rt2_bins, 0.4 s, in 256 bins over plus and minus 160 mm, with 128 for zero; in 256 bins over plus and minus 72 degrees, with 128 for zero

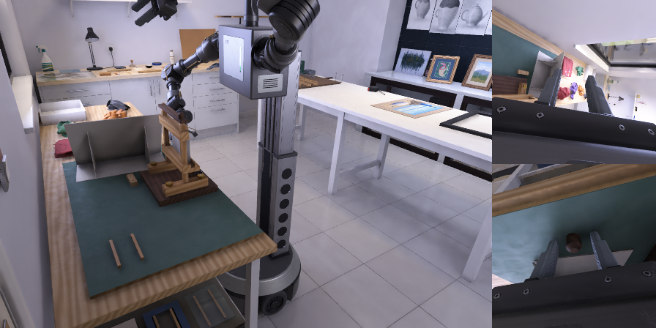R 372 -254 30, 34 4 -94, -10 99 0, 50. L 551 282 716, 60 -62 -51, 1 -63 78, 38. Base. Camera 712 1338 736, -39 -81 -43, -90 43 1

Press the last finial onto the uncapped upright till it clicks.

0 128 128 128 128 128 128 255 128 128 128 128 128 128 168 128 128 128
